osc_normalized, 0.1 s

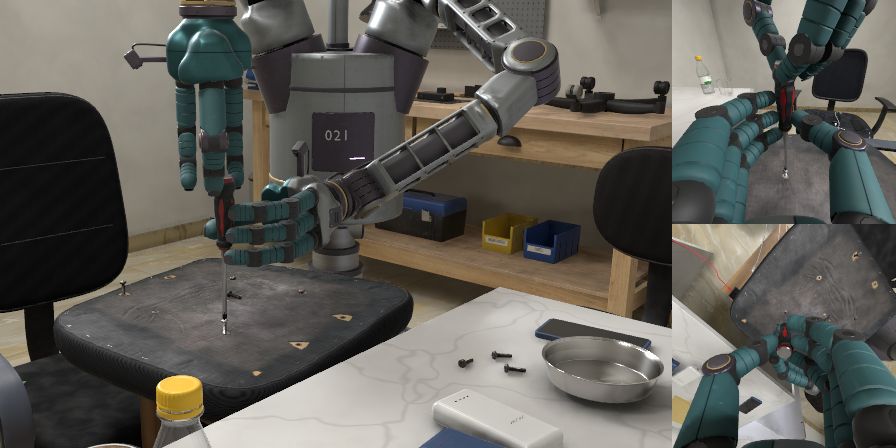R 838 -263 227, 0 0 -100, -99 -10 0, 21, tips 0 -25 232, 37 17 234, 0 25 235, -37 21 235. L 827 -238 133, 74 -67 -1, -67 -74 0, 18, tips 0 26 232, 37 -26 234, 0 -20 235, -37 -14 234. Camera 2074 -178 461, -97 8 -25, 8 100 1

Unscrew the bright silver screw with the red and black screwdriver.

[0.000, 0.000, 0.000, 0.000, 0.000, 0.000, 0.79, 0.000, 0.000, 0.000, 0.000, -0.010, 0.000, 0.000, 0.000, 0.000, 0.000, 0.000, 0.000, 0.000, 0.000, 0.000, 0.000, 0.000, 0.000, 0.97, 0.000, 0.000, 0.000, 0.000, 0.000, 0.000, 0.000, 0.000, 0.000, 0.000, 0.000, 0.000]
